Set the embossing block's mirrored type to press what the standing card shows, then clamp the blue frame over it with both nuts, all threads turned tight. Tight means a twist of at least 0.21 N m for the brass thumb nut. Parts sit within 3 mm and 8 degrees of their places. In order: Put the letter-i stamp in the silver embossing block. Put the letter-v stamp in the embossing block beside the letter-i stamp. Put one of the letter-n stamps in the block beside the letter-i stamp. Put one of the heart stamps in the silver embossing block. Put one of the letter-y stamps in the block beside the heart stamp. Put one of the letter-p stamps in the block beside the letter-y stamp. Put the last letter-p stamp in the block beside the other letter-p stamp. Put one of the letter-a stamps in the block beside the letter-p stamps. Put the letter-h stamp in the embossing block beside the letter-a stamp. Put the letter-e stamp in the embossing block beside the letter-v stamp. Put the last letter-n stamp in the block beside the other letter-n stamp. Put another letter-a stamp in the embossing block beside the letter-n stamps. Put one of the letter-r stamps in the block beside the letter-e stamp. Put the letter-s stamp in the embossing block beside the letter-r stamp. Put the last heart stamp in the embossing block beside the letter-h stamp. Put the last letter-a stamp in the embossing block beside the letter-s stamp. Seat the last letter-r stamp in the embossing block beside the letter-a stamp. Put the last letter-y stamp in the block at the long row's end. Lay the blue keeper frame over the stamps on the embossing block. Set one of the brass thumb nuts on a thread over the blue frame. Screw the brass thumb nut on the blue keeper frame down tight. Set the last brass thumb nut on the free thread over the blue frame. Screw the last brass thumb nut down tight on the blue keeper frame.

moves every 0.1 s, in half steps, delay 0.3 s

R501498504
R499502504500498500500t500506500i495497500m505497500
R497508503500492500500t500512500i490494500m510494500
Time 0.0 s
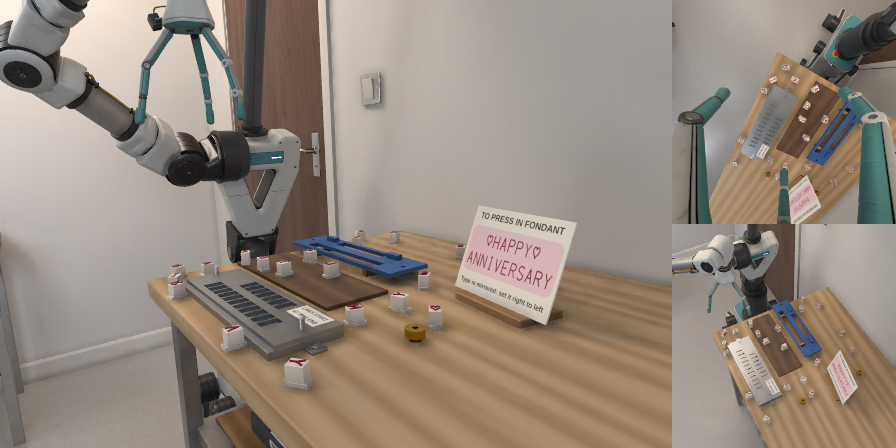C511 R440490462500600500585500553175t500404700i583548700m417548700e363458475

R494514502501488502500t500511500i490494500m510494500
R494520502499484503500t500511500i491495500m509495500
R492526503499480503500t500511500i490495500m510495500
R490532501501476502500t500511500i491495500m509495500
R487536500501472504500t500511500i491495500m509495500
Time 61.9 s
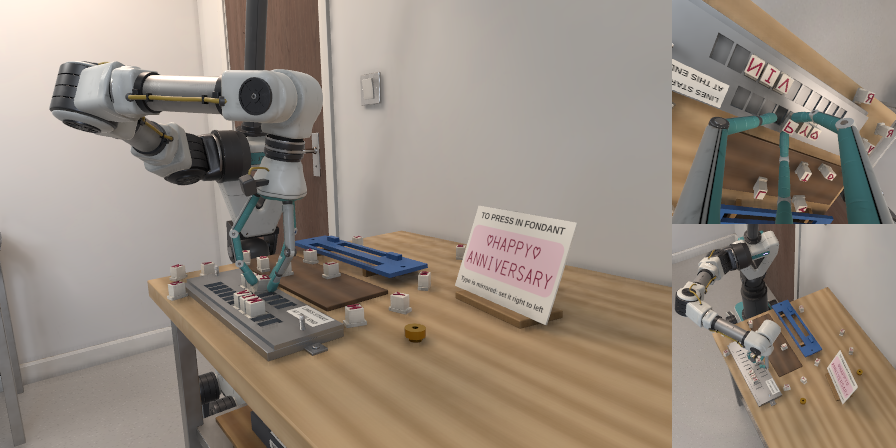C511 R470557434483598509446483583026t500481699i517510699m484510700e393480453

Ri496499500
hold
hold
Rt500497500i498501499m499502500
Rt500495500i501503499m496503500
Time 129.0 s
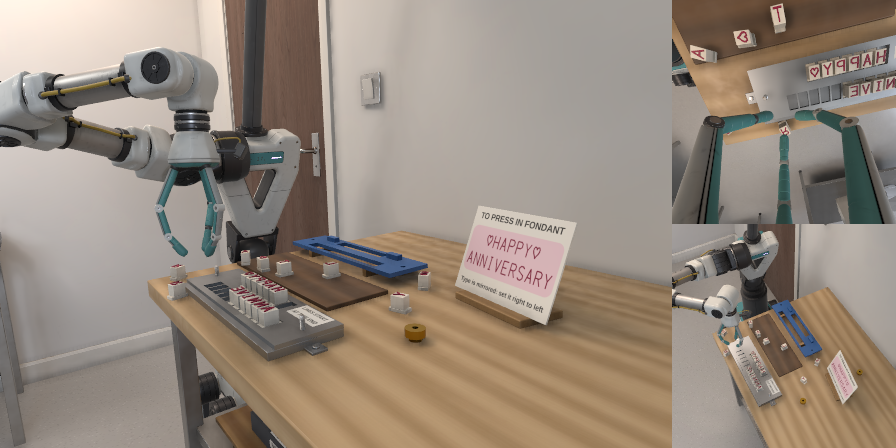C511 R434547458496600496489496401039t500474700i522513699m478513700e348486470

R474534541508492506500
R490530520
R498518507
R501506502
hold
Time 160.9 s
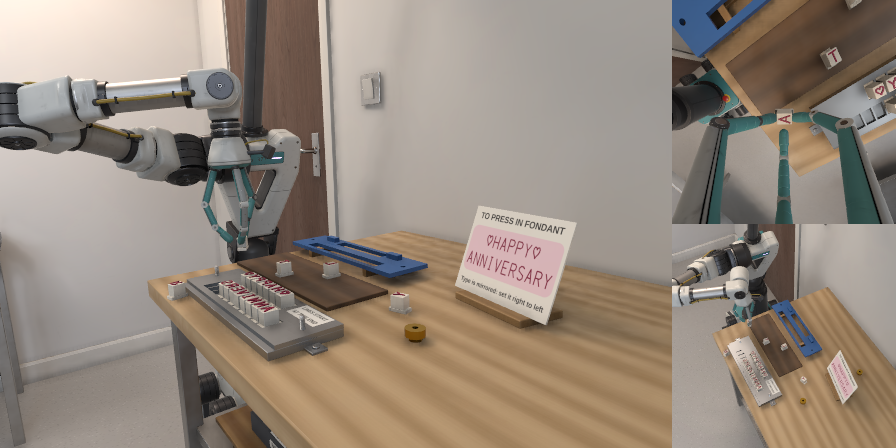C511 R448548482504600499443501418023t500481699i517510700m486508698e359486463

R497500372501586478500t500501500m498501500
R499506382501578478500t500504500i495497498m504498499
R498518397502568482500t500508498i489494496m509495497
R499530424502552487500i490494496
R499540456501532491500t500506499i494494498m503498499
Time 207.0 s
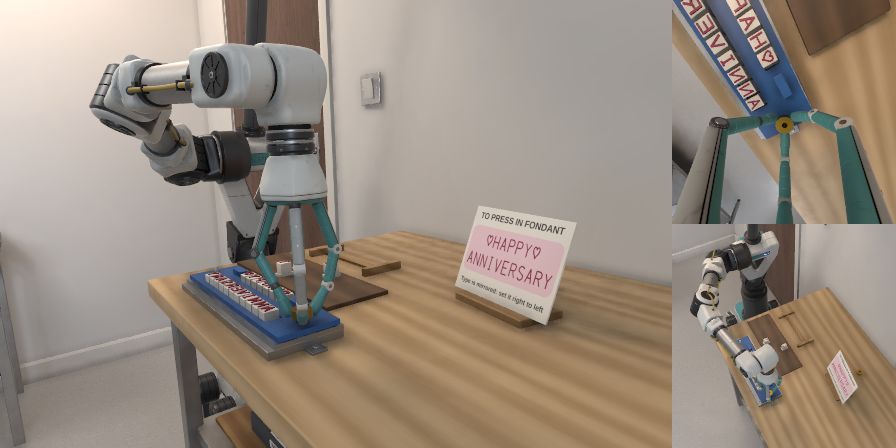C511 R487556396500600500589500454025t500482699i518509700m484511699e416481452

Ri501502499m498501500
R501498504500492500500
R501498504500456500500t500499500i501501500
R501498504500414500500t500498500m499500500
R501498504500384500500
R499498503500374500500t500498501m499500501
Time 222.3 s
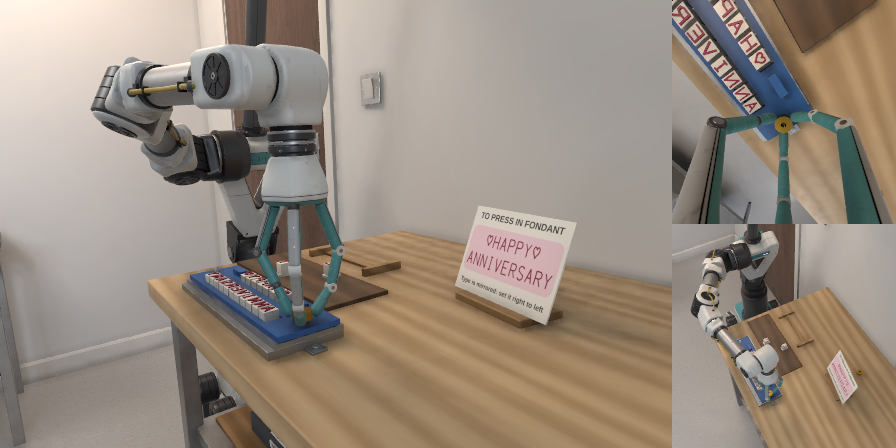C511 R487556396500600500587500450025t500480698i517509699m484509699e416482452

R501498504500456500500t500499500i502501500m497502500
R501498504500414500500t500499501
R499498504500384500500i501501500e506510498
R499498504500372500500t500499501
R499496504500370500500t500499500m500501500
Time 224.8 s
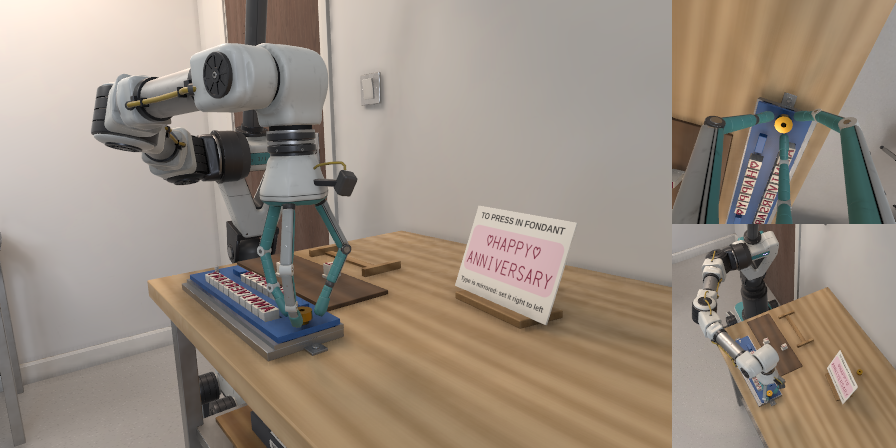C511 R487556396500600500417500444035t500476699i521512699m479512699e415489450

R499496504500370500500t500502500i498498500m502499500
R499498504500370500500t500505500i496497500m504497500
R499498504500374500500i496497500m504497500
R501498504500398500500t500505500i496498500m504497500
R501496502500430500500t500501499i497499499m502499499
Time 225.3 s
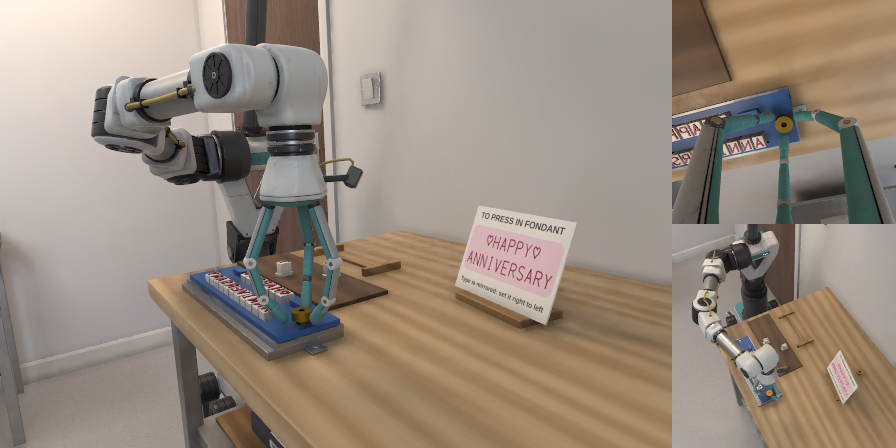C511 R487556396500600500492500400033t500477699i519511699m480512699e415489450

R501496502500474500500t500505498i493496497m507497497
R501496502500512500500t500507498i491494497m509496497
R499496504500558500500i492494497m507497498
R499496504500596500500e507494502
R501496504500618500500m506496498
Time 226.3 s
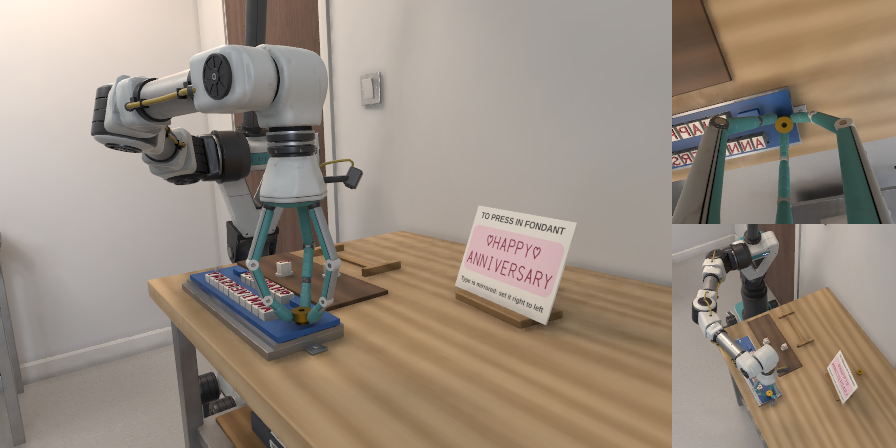C511 R487557396500600500473500404023t500482699i516509699m485509699e415489450

R499496503500628500500m508495497
R499498503500628500500
R499496503498628501500
R499496503498628501500e505494502
R499496503498628501500
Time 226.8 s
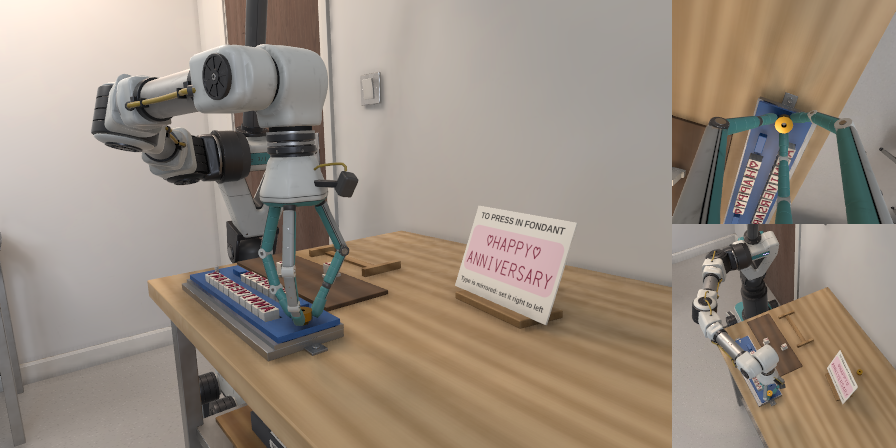C511 R487557396500600501402500479022t500482699i515508699m485508699e415488450

R499496503500628500500t500509497i489494496m509493496
R499498503500628500500t500510497i489493496m510493496
R499496503500628500500
R499496504500628500500m511493496
R499496504500628500500
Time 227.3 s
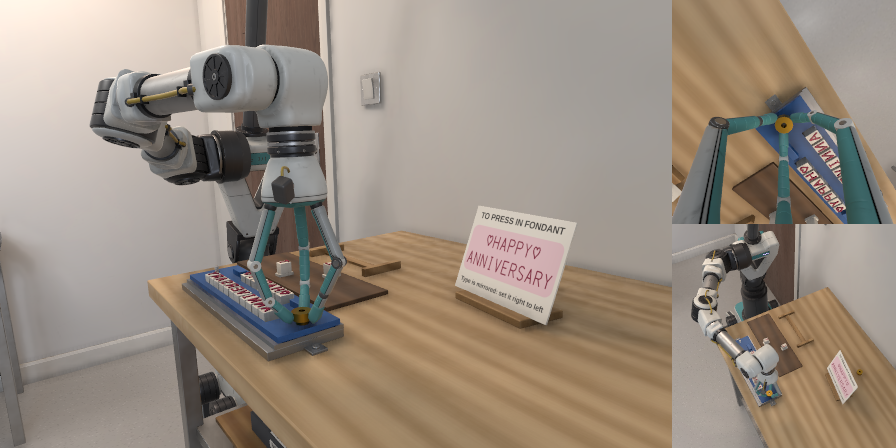C511 R487557396500600500429500570022t500482699i515508699m485508699e415487451

R499496503500628500500
R499496503500628500500e510494503
R499496503500628500500
R499496504500628500500
R499496504500628500500
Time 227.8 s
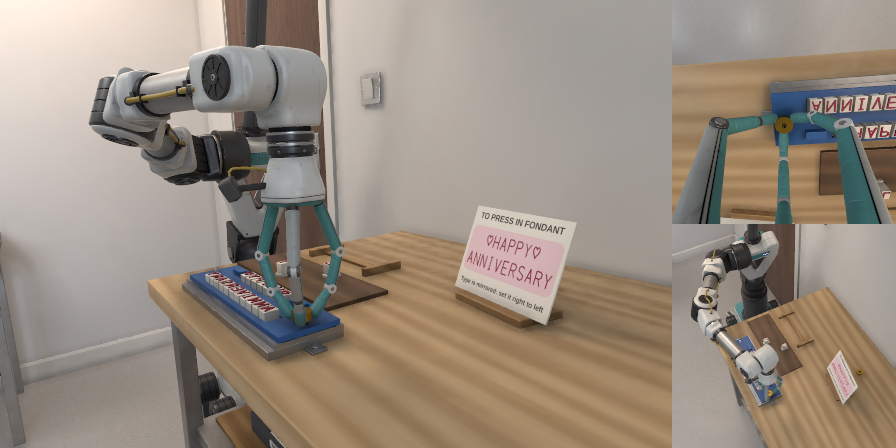C511 R487557396500600500510500600022t500482699i515508699m485508699e415486451

R499496504500628500500
R499496504500628500500
R499496504500628500500
R499496504500628500500
R501496504500620500500
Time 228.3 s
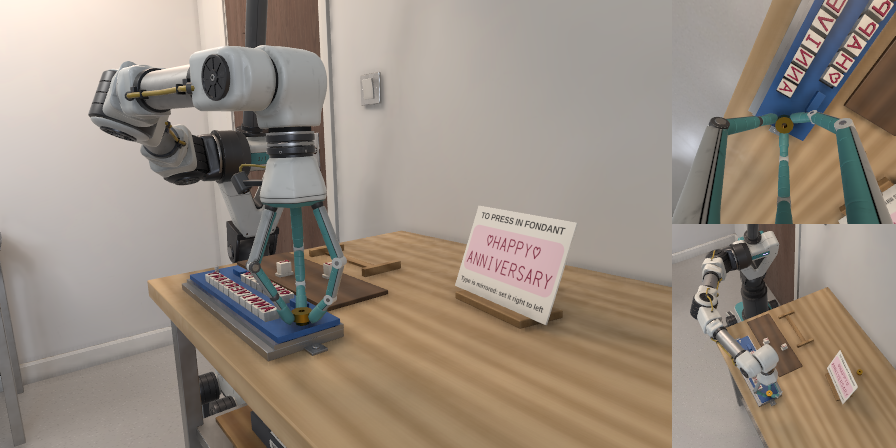C511 R487557396500600500588500547022t500483699i515509699m485508699e415484452

R501496504500584500500i488493495m510491496
hold
hold
hold
hold
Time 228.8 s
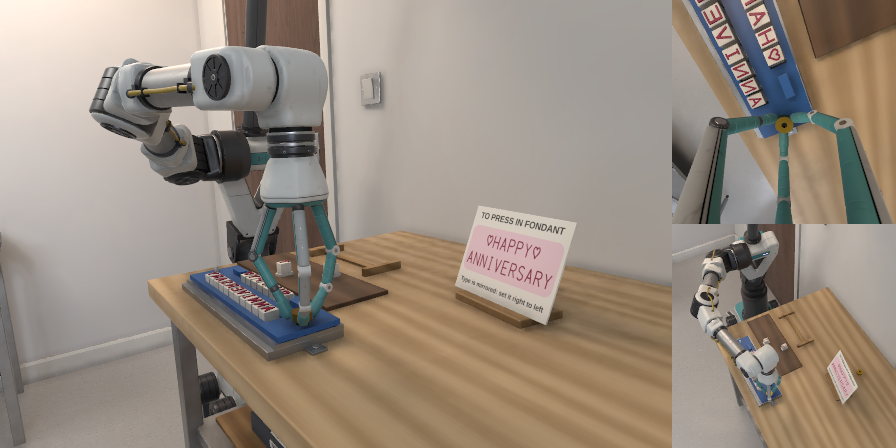C511 R487557396500600500594500465022t500482699i515509699m485508699e416483452

R499496503500516500500t500507498i491494497m507495497
R499496503500528500500t500502499i497498499m503498499
R499496504500526500500t500499500i501500500m499500500
R499496504500514500500t500499500i501501500m498500500
Rt500498500i501501500m498500500
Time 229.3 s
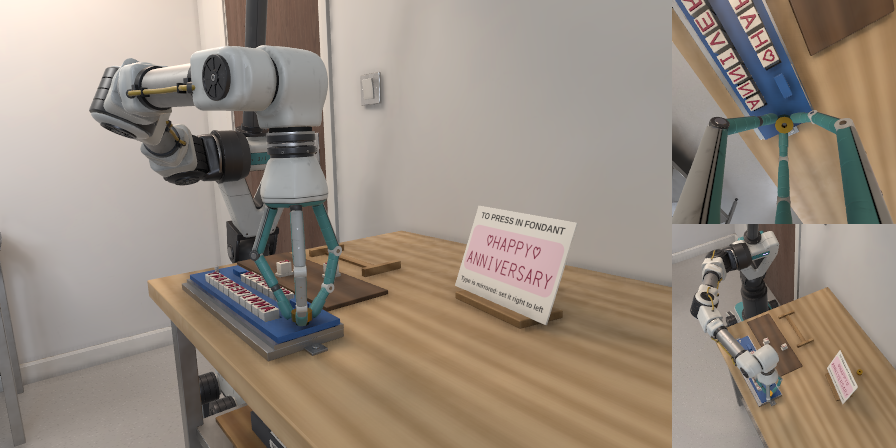C511 R487557396500600500590500456023t500482699i516509699m485508699e416483452

Rt500498500i501501500m498501500
R501498502t500497500i502502500m498501500
Ri502502500m497502500
Rt500498500i502502500m498502500
R501496504500492500500
R499496504500456500500e508504499
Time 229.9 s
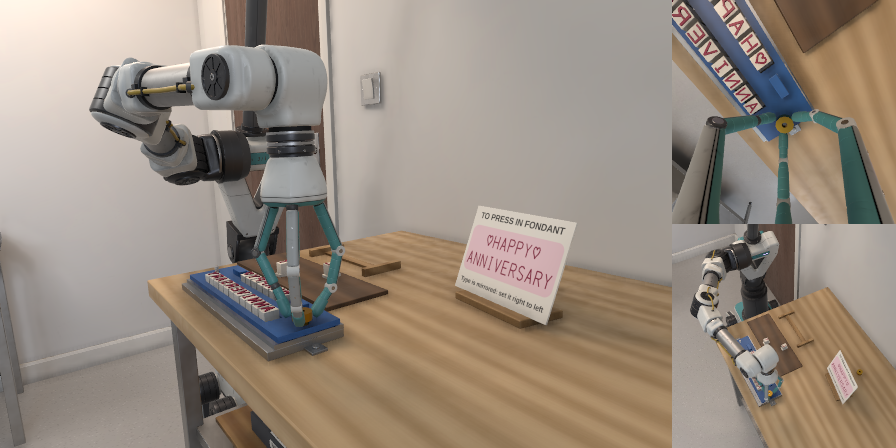C511 R487557396500600500587500451030t500478699i519511699m481510699e416483452

R499498504500414500500t500499500i501500500m499501500
R499498504500384500500
R501498502500374500500
R501496502500372500500
R501496502498370501500
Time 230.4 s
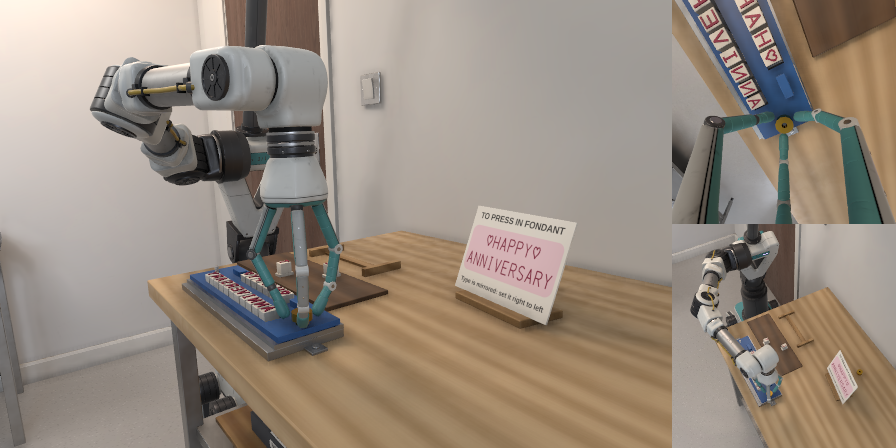C511 R487557396500600500596500472035t500476699i521512699m479511699e416482452

R499496504498370501500
R499496504500370500500
R499498504500370500500
R501498502500370500500
R501498502500372500500e506510500
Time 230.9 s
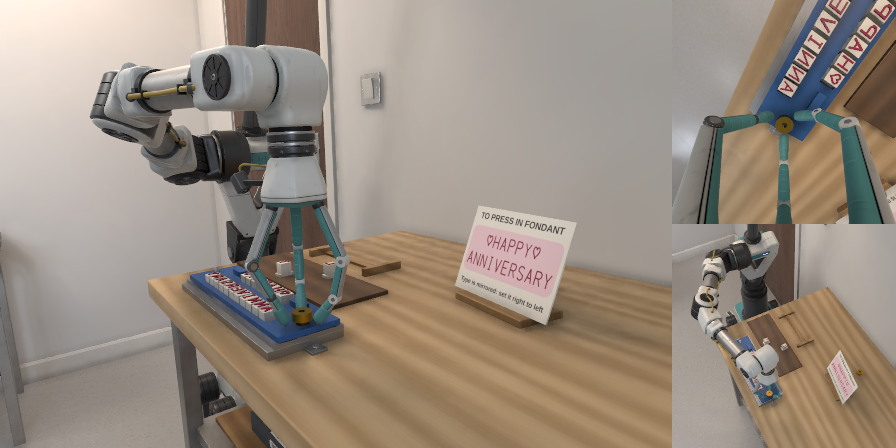C511 R487557396500600500569500572036t500476699i521512699m479512699e416485451

R501496504500372500500
R501496504500370500500
R499496504500370500500
R499496503500370500500
R501496502499370498500
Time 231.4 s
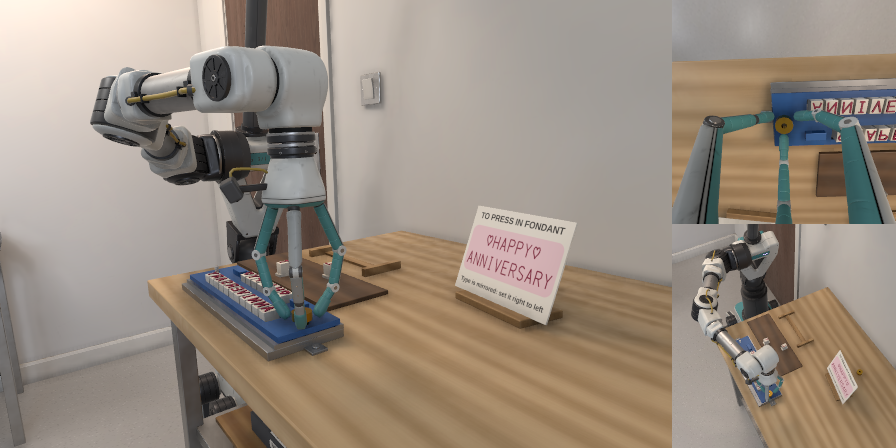C511 R487557396500600500476500597036t500476699i521512699m479512699e416486451

R501498502499370498500
R499498503500370500500
R499498504500372500500e508506499
R501496504500372500500
R501496504498370501500
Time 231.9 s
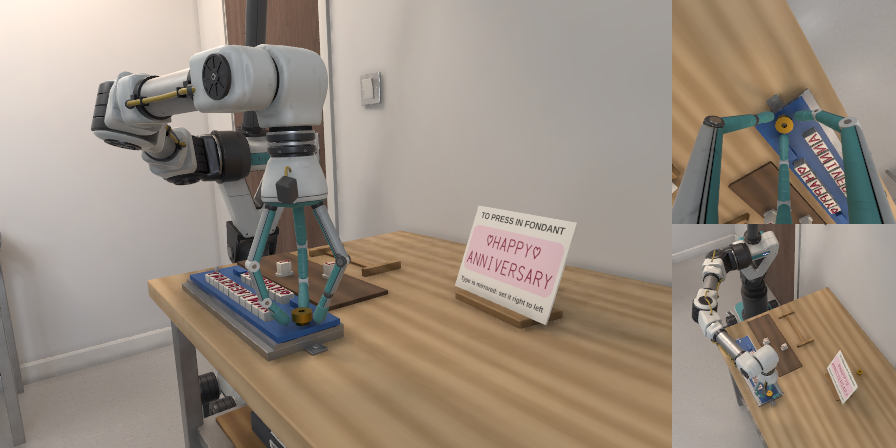C511 R487557396500600500405500532036t500476699i521512699m479512699e415488450

R501496504500370500500
R499498504500370500500
R499498503500370500500
R499498503500370500500
R501496504500370500500t500501500i498499500m501499500
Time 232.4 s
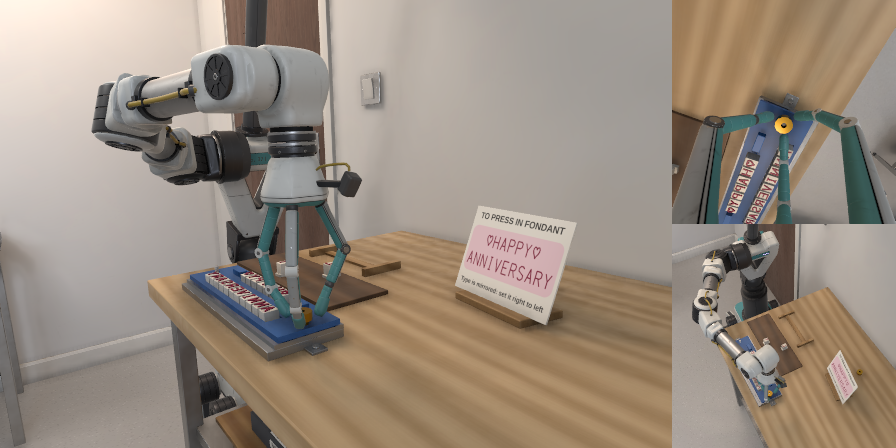C511 R487557396500600500422500438036t500476699i521512699m479512699e416489450

R501496504500372500500t500503500i496498500m503498500
R501496504500376500500i496498500
R499498503500400500500t500503500i496498500m503498500e506504500
R499498503500430500500t500503500i497498500m503498500
R501496502500472500500t500503500m503498500
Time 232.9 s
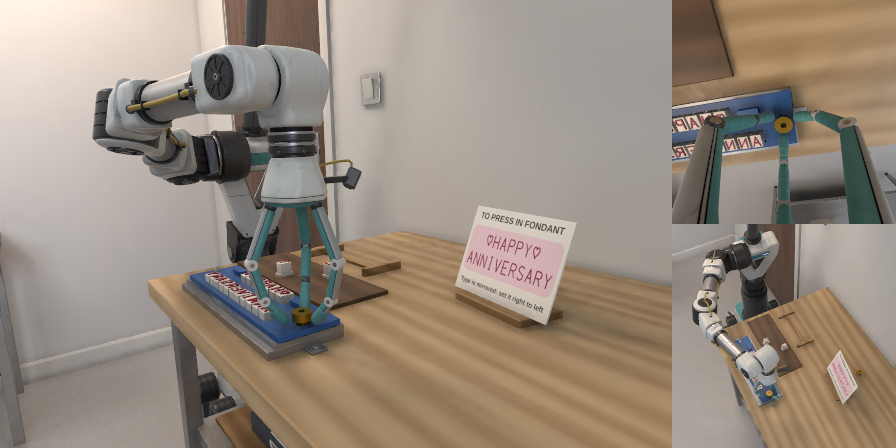C511 R487557396500600500510500401031t500478699i518511699m481511699e415490450

R501496504500512500500t500499501i500499500m500501501
R501496504500560500500t500507498i488493496m510495497
R499498504500600500500t500516494i478488491m520489492
R499496504500624500500t500517494i478488491m520488491
R499496504500632500500t500518494i476488490m521487491
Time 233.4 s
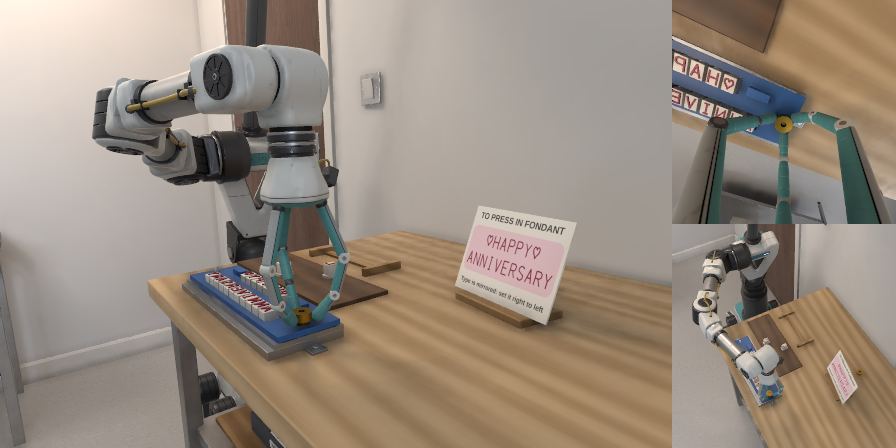C511 R487557396500600500540500408025t500480700i516509700m484509699e416490450

R501496504500634500500t500517494
R501496502498634501500
R501496502498634501500t500516494e510496503
R501496502500634500500
R499496504500634500500
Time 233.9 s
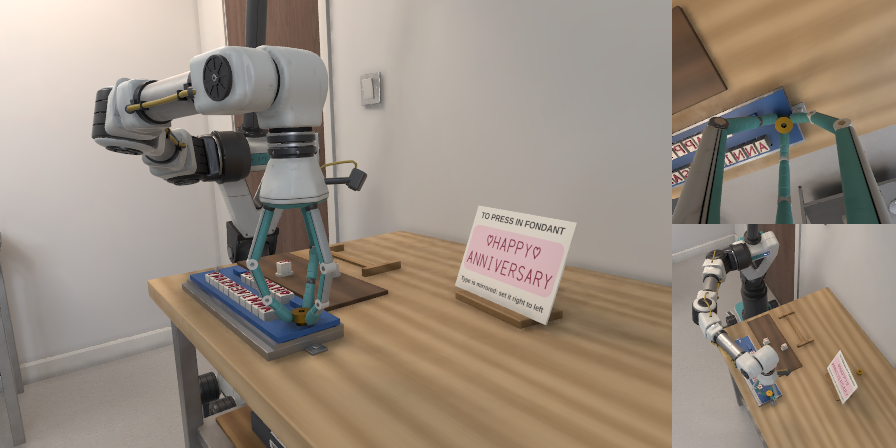C511 R487557396500600501449501414021t500482698i514508699m486509699e415490450

R499496504500634500500t500517494i475489489m522484489
R501496504500634500500t500518494i473488489m523483489
R501496504500634500500t500519494i472488488m524482489
R501496504500634500500t500519493i471488487m525482487
R501496504500634500500m525481487e507496502
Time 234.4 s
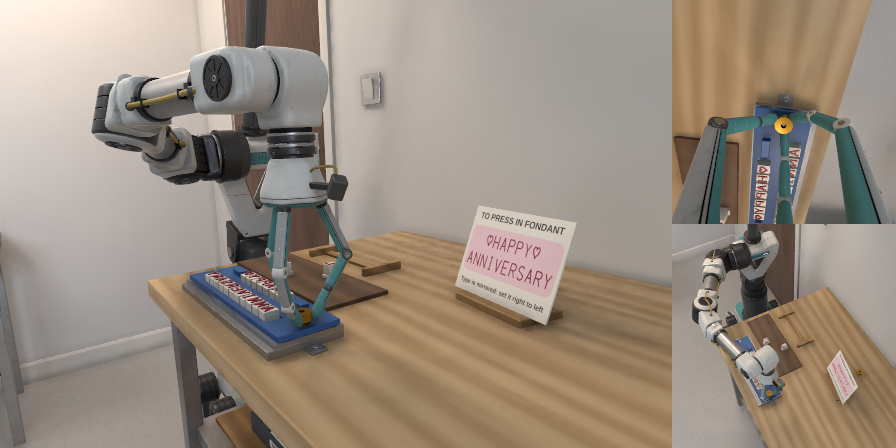C511 R487557396500600500400500500021t500483698i514507699m486509699e416488451

R501496504498634501500i471487487m526481487
R501494504498634501500t500523491i467485484m530479484
R501496504500634500500t500525490i464483482m532477482
R501496504500630500500i463483481m533476482
R501494504500604500500t500525490i462484481
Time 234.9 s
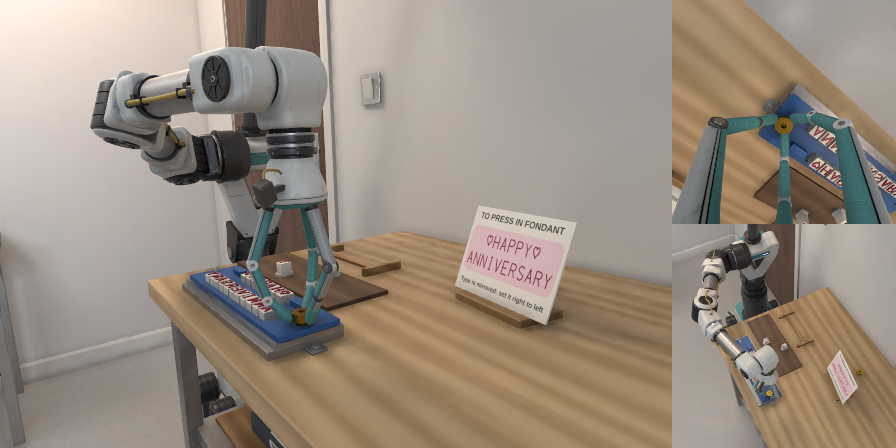C511 R487557396500600500440500580020t500483698i514508699m486509699e416487451

R501494502500574500500t500526490i461485481m533475482
R501494502500540500500
hold
hold
hold
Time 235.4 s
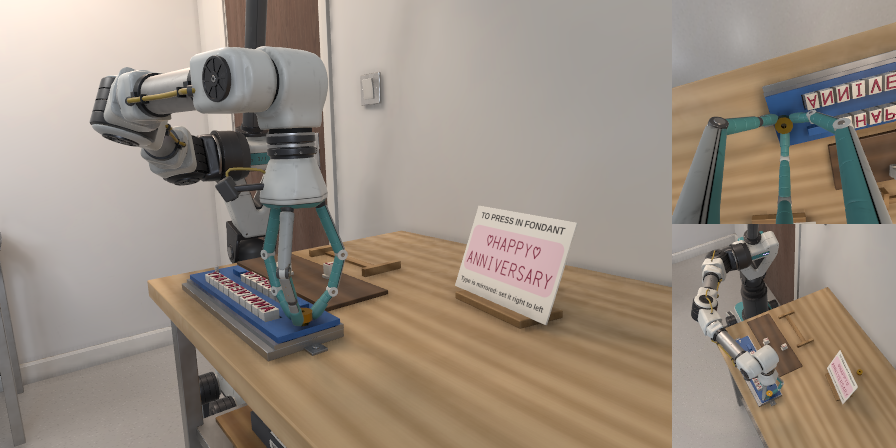C511 R487557396500600501527499596020t500484697i514507699m486510698e416486451

R505496507498514501500
R506496511498530501500i460485480m534474481
R507496513497540499500
R509496514499544498500
R510496511500544500500
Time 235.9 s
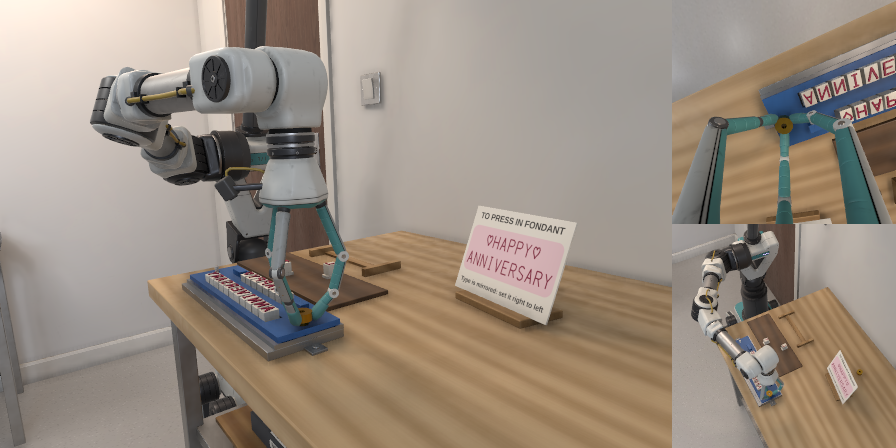C511 R487557396500600500535500594020t500483697i514507699m486509698e416486451

R510496509500544500500i462487482m535477481e515500501
R511496507500544500500e517502500
R511496507500544500500e515504501
R511496507500544500500e516508498
R510496505500544500500t500529489i460492482m532475482e515504501
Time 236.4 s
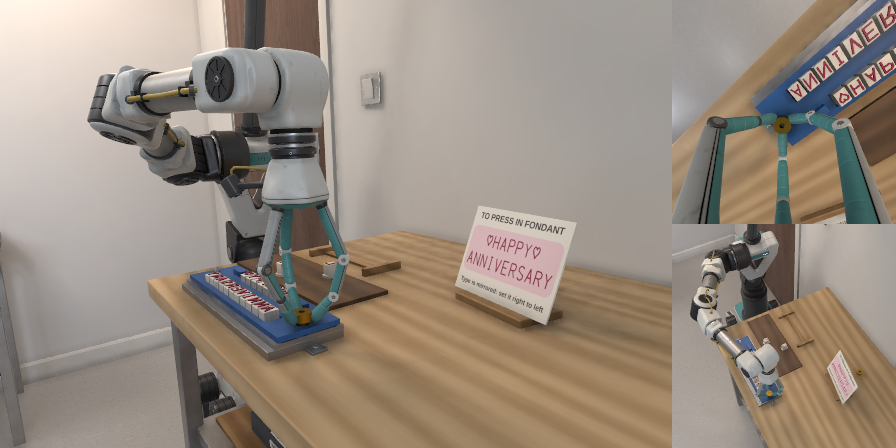C511 R487557397500600500565500576020t500482698i513505698m485507698e416484452

R510496505499544498500i459494482m530473482
R510496505499544498500t500528489i458496482m529471481
R510496505501544497500
R510496505502544499500i456499482m527468481
R510494505500544500500i456501482m526467481
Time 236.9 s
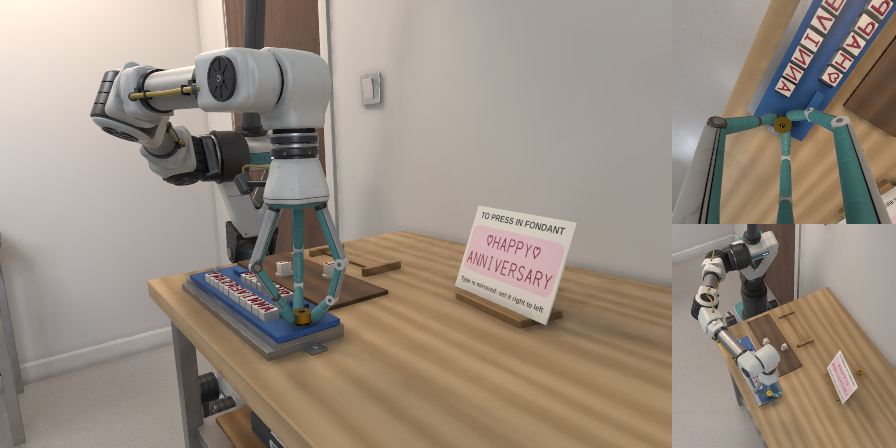C511 R487557396499600500585501553020t500482698i516501698m490510698e417484452

R510494505499546498500i455502482m525465481
R510494503499546498500i455504482m525464481
R510494503499544498500t501529489i455505482m524463481
R510494503499530498500t501529489i454508483m521463482
R508494504499516498500t501530489i453510483m519461482
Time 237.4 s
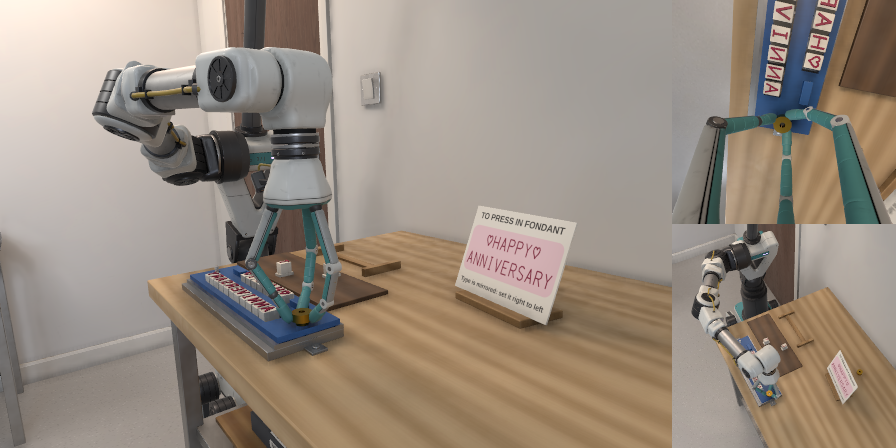C511 R488557396499600500598501518020t500481698i516499698m491511697e417483452

Rt501530489m518460482
hold
Rt501530489i454511483m518459482
Rt501523492i464505488m518471486
R501494504t500508498i489500497m506491497
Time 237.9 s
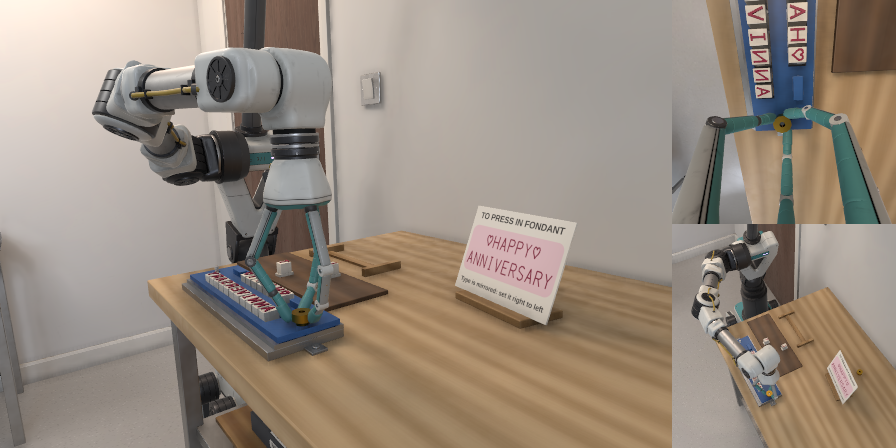C511 R488557396500600500600500502021t500480698i517496698m493511697e418483452

R495494504t500499500i501500500m499500500
Rt500499500i501501500m498500500
R496490506t500498500i501502500m497499500
R498474505500500500500t500498500i501502500m498499500
R503456509500494500500t500494500i505506500m493501500
R520446533498474501500t500495501i505511501m488502501
R540446560497450499500t500498501i502511501m490501501
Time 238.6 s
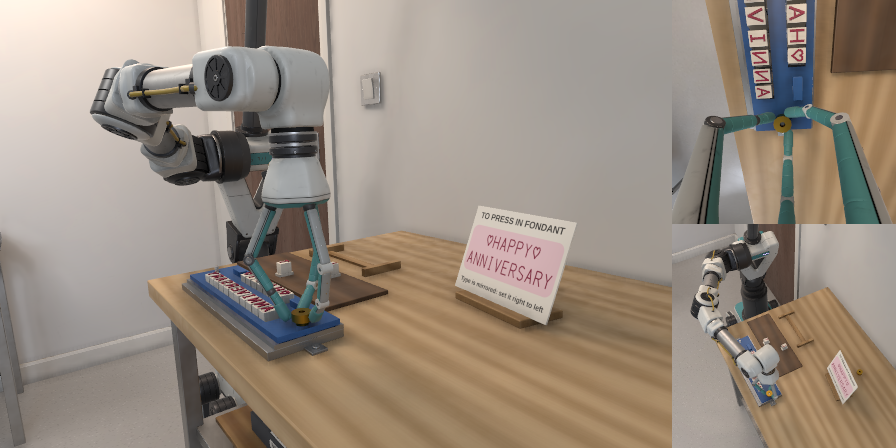C511 R488556396500600500600500502027t500477698i519497698m490514698e416483452

R561460589496426499500t500498501i502509501m493500501
R574476608496408499500t500499500i501506501
R584490619496398501500
R587496622494394502500e537488510
R588498624494394502500m499500500e540492511
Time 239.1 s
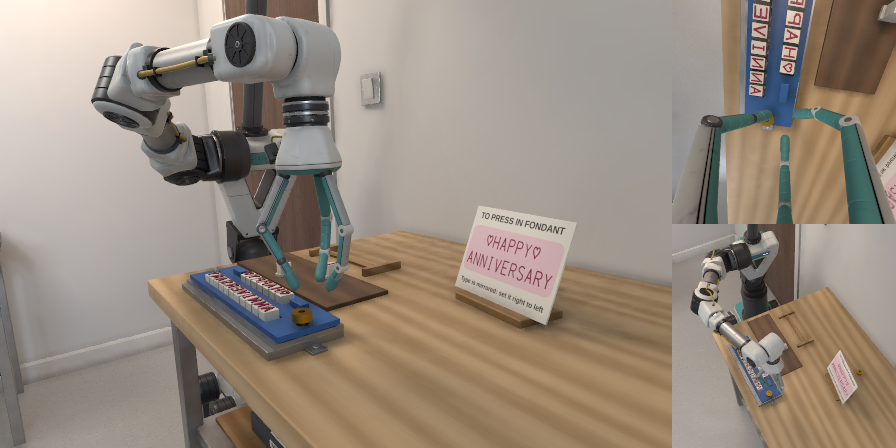C511 R493547404501600499596499528040t500472699i523510699m478514699e417478454

R586496625494394500500e546492511
R585498621494394502500e555498512
R585498616492394503500
R585498610492394503500
R585498604491394503500
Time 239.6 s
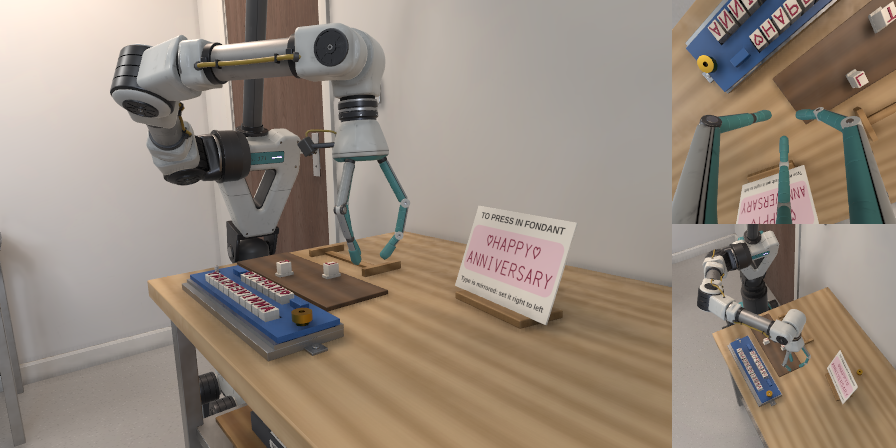C511 R512546431502600495546503589043t500471699i524513700m476514699e424474456

R586498595489394506500
R587498586487396507500
R588498575487396507500
R586498565486396507500
R584498551484396508500
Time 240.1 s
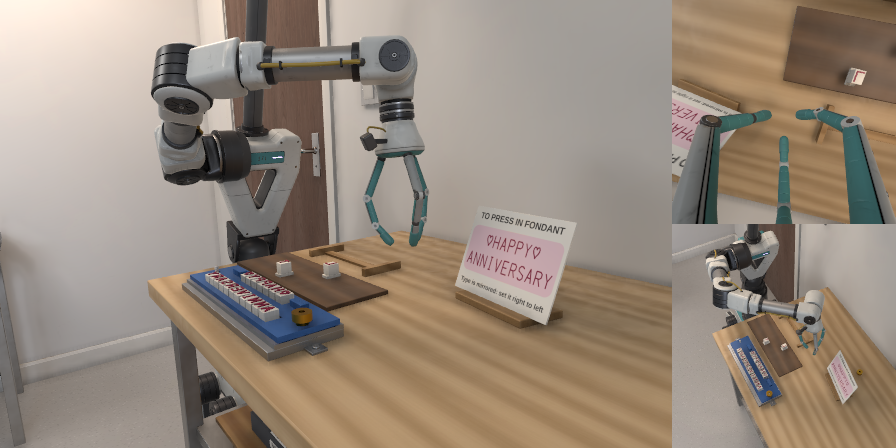C511 R534546456505599491458511590043t500471699i524513700m476514699e443474463

R583498539481396507500e571510539
R584498523480398509500e568514542
R586498508476398511500e568518544
R586498487474400511500e564522543
R586498468472402512500
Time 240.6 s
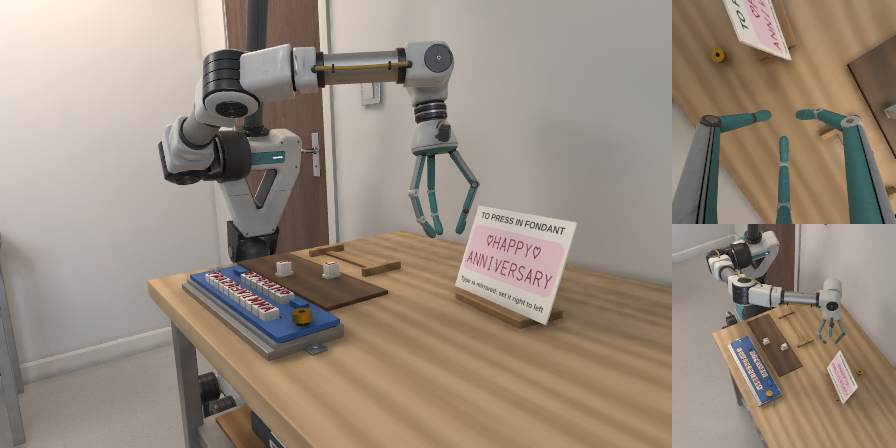C511 R553546468509598484406513531043t500471699i524514700m476514699e459476472

R583498441469404513500
R582500420465406514500
R577500399465414514500
R567504389465422514500
R551516397469438513500
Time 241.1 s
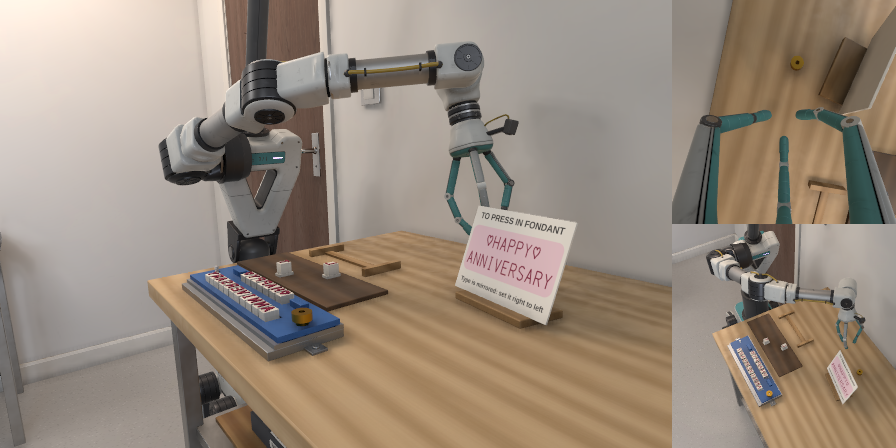C511 R573546460515595473411502455043t500471699i524514700m476514699e474481482

R534530416474454511500
R516538448483472506500
R501538474
R495526491
R495514498
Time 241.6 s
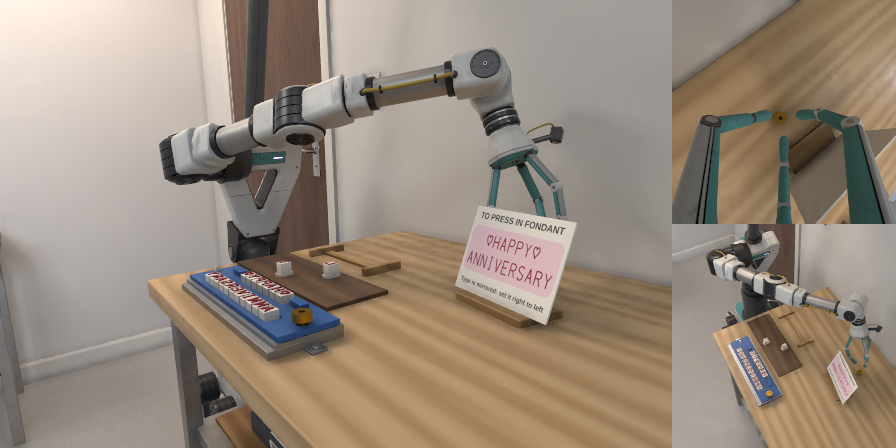C511 R586549439521590463442481421043t500471699i524514700m476514699e484491491

R497506503
hold
hold
hold
R498504505501492502500
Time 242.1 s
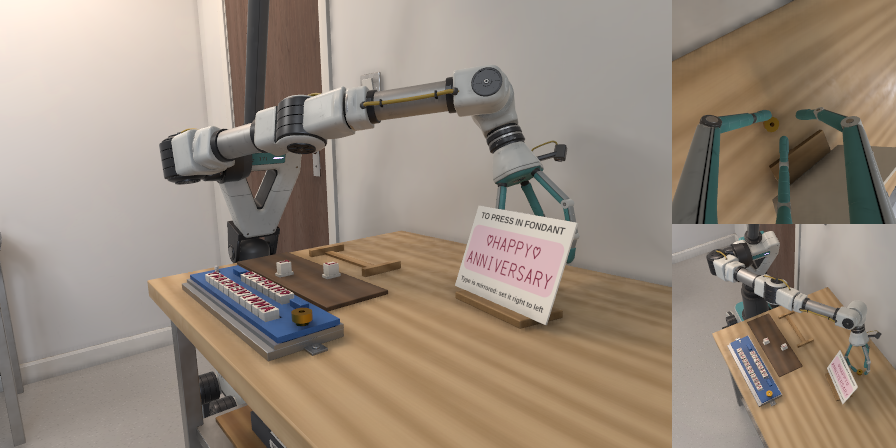C511 R587554435523589461447478418043t500471699i524514700m476514699e484494489

R498510505503486503500
R498524505503486503500
R497532503503490501500
R497532503
R497524503
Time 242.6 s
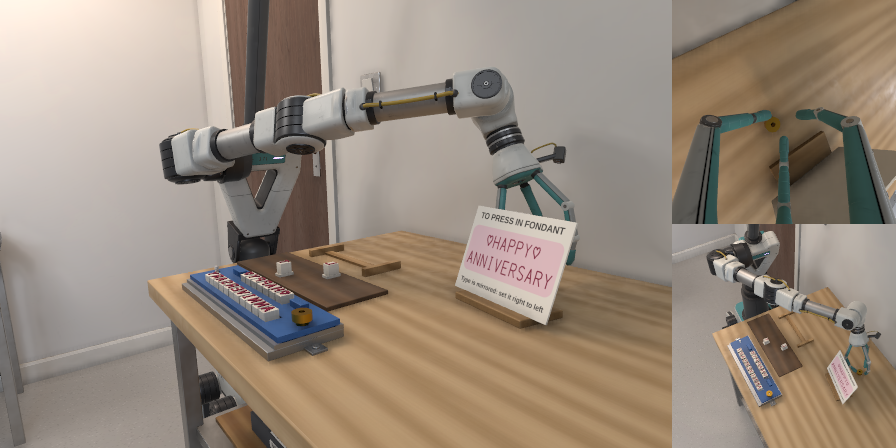C511 R587556436524590463452478415043t500471699i524514700m476514699e483495488

R497514503
hold
hold
hold
Rt500502500i497499500m502499500
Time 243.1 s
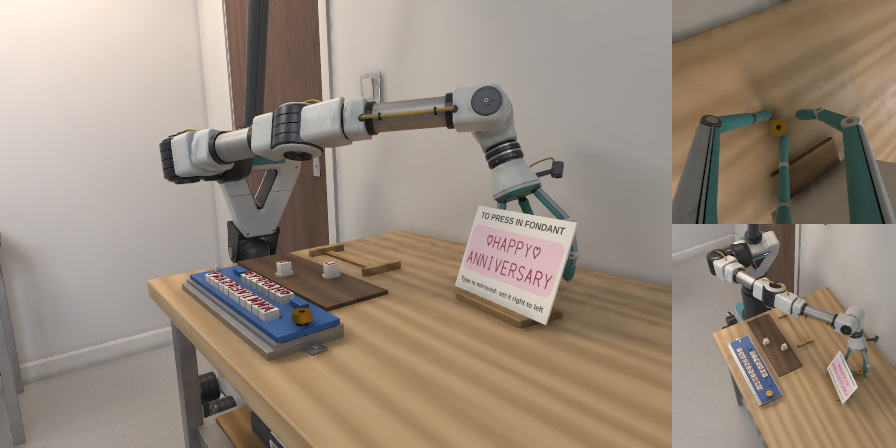C511 R587562436524590464454478414043t500471699i524514700m476514699e482497486

R498498505t500504500i495498500m504498500
Rt500504500
Rt500504500i497498500m503498500
Rt500500501i500499500m499500500
Rt500507498i490494497m509494497
Rt500517494i477487491m522487492
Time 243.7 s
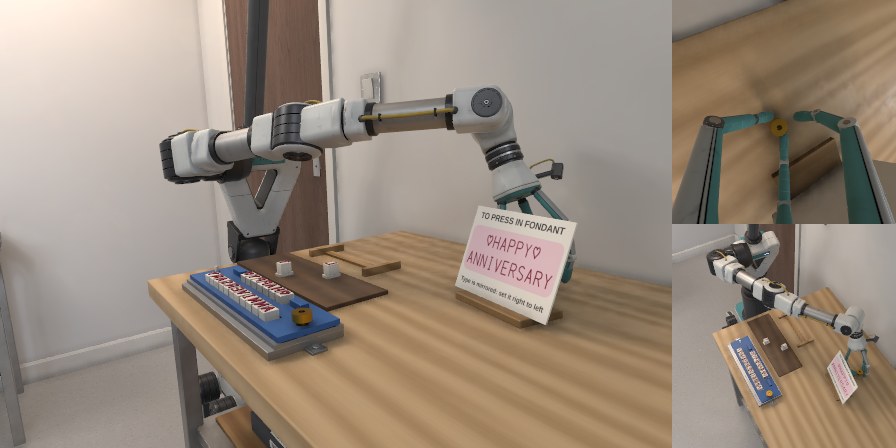C511 R587562436524590464454478414034t500476699i519511700m480512699e482497486

Rt500525491i469483486m531482487
R497496503t500515495i489494496m517485493
R497490503t500507499i498502500m507486497
R497484503t500501500i504506502m499488499
R497476503t500500501i507508503m498491499
R498472505t500500501i507504502m498495499
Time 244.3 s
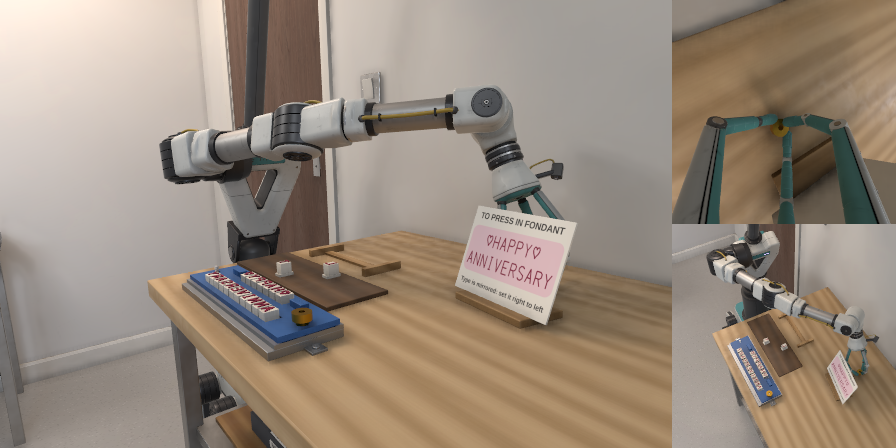C511 R587562436524590464454478414015t500482697i506501695m488513697e482497486

R498478505t500502500
Rt500505499i500498500m503497499
hold
hold
hold
